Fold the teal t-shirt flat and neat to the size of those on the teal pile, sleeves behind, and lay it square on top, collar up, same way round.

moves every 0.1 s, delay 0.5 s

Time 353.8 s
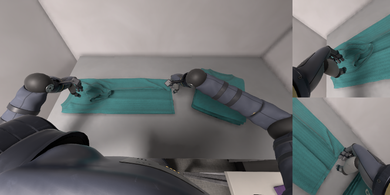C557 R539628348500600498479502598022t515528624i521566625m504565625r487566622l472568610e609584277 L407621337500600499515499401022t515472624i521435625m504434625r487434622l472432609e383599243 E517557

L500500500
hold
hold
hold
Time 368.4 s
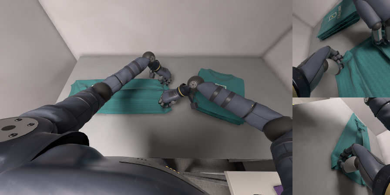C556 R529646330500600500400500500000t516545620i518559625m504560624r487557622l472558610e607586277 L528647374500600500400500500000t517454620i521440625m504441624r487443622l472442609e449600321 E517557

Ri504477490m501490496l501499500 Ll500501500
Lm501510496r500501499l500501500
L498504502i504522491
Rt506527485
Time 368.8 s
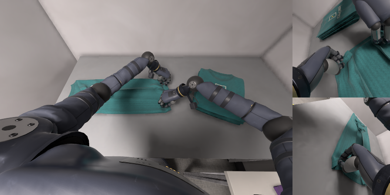C556 R529646330500600500400500499000t514545620i516560625m504559624r487555622l472556610e607586278 L527647374501600501400501500000t517454620i521440625m503442624r487445622l472444610e448600321 E517557

Lt504473485i503523491r500501500l500501500
hold
Li501523490m500511495
Lt505473484
Li503524490r500501500l501501500
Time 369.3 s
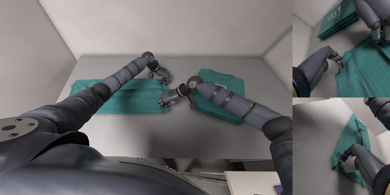C556 R529646330500600500400500499000t514545620i516560625m504559625r487554622l473555610e607586278 L527647374500600500400500500000t515454620i516440625m504443624r487447622l472445610e448600321 E517557

Lt502472483
hold
Lm501511495
hold
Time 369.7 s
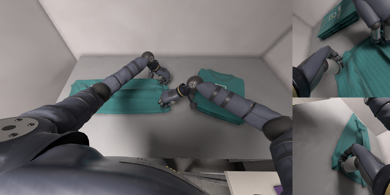C556 R529646330500600500400500499000t514545620i516560625m504559625r487554622l473555610e607586278 L527647374500600500400500500000t515454621i516441625m504443625r487448621l472446610e448600321 E517557

R500502500 L498502500
R500499500 L499499500
R500495500 L499496501
R500491500i504476490m501489495 L499491501500500499500
R499487500r500499499l500499500 L500486500r500501500l500501500
R499485500 L500484500500499499500
R500484500i504475490 L501484500
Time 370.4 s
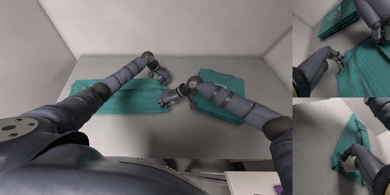C557 R529646330500600500400500499000t514545620i516560625m504559625r487554622l473555610e607586278 L527646374500600500400500500000t519454621i522441626m504444625r487449621l473447609e448600321 E517557

R500484500 L501484500499500499500
R499484500499500500500t505528484 L500484501499500498500
R499485500i501475489r500499500 L500484501
R499486500l500499500 L500486500500500499500
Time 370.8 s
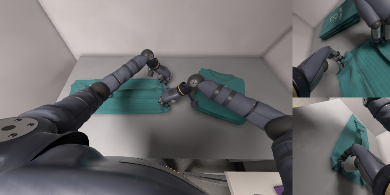C557 R529643330500600500400500499000t514545621i516560625m504558625r487553622l473555610e608584277 L527643374501600500400501500000t519454621i523441626m504444625r487449621l473447610e447599321 E517557

R499489499m500489496 L500489500
R500492499 L500493500
R500494500 L500495500
Rt504529483i499474489r500499500 L500497500
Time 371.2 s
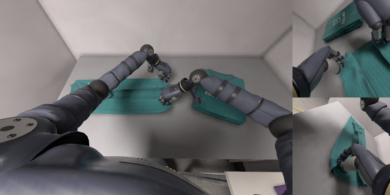C557 R529636329500600500400500500000t516545621i519559626m504558624r487553621l473554610e609582278 L527636374502600500400502500000t519454621i523441626m504444625r487450621l473448609e446598322 E517557

L500499500500500499500
Rm501489495l500499500
Rt503530483
Ri496475488m501490495r500499500
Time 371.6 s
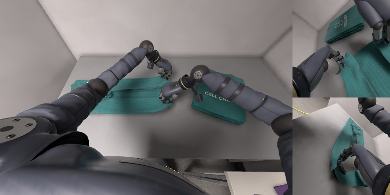C557 R528631329500600499400500500000t516545621i520560626m504557625r487552621l473553610e609580279 L527631374504600500400504500000t519454621i523441626m504445625r487450621l473448609e446597323 E517557

Rl500499500
Rt503528483
R500501501
hold
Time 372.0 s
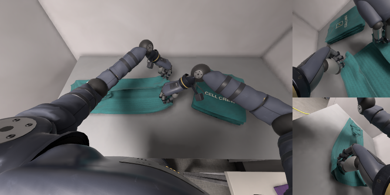C557 R528630329500600499400500499000t517545621i523559627m503557625r487551621l473553610e609579279 L527630374505600500400505499000t519454621i523441626m504445625r487450621l473448609e445596323 E517557

R500500500
hold
hold
hold
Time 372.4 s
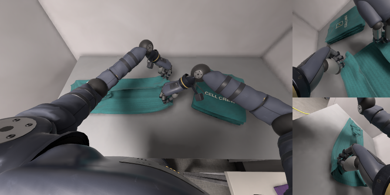C557 R528630329500600499400500499000t517547621i523557626m504555625r487550621l473552610e609579279 L527630374505600500400505499000t519454621i523441626m504445625r487450621l473448609e445597323 E517557

hold
R501498499 L501498500
R502496499 L503496501500500499500
R504493499 L504493501
R506491498 L505491501500500498500
R508490498 L507489501500500497500
R509489498e508490497 L509488501500500496500
R510487497e508490496 L510488502500500496500
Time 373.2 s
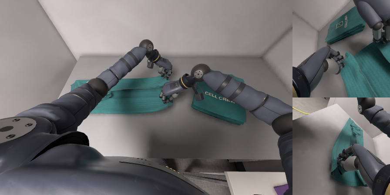C557 R528630329500600499400500499000t517547621i523557626m504555625r487550621l473552610e610579279 L527630374505600500400505500000t519454621i523441626m504445625r487450621l473448609e446596323 E517557

R510487498 L510488502500500497500
R510488498 L510488501501499497500
R511488498 L510488501501499496500
R511488498501500499500t503528483 L510488501500500496500
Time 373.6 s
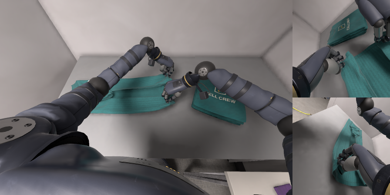C557 R531626329500600499400500499000t517547621i523557626m504555625r487550621l473552610e612578278 L530626375508600500400508500000t519454621i523441626m504445625r487450621l473448609e447595324 E517557

R511488498 L511488501500501497500
R512489498 L511489501500500497500i497524489
R512489498 L511489501500500496500
R512489498 L512489501500500496500
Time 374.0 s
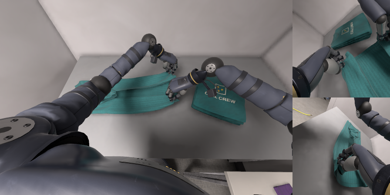C557 R536620328500600499400500500000t517547621i523557626m504555625r487550621l473552610e615574276 L535620376514599500401514499000t519454621i523441626m504445625r487450621l473448609e449594325 E517557

R512489498 L512489501500500497500
R512490498 L512490501500500497500
R513490498 L512490500500500497500
R514490498 L513490500501500497500
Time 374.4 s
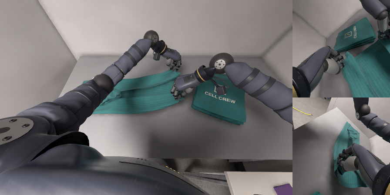C557 R541615327501600500400501499000t517547621i523557626m504555625r487550621l473552610e618572273 L540615376519598500402519499000t518453621i521441626m504445624r487450621l473448609e453593325 E517557

R514490499 L513490501501500497500
R514490499 L514491501500500497500
R514490499 L514491500500500497500
R515490500 L514490500500500497500
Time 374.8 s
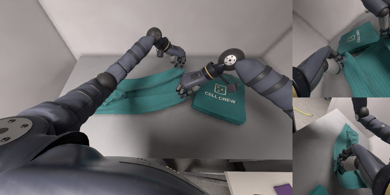C557 R546611327501600500400501500000t517547621i523557626m504555625r487550621l473552610e621569271 L545611377523597500403523499000t518453621i520441626m504445624r487450621l473448609e456591326 E517557

R515490499e507492492 L515490500500500497500
R515491499 L515491500500499497500
R516492500 L515491500500500497500
R516491500 L515491500500500497500
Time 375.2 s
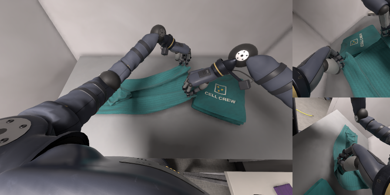C557 R552607326501600500400501499000t517548621i523557626m504555625r487550621l473552610e623567268 L551607377528596500404528500000t518453621i520441626m504445624r487450621l473448609e461589327 E517557

R516491500 L516492500500500497500
R514492499 L514493500
R512494500 L512494499501500498500
R509496500 L509496499
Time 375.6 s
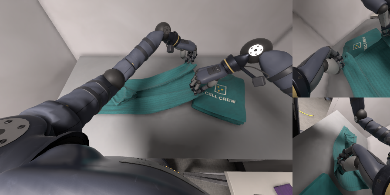C557 R559602326501600500400501499000t517548621i523557626m504555625r487550621l473552610e626564265 L558602377532595500405532499000t518453621i520441626m504445624r487450621l473448609e466587327 E517557

R506497500 L506497500500500499500
R503498500
hold
hold
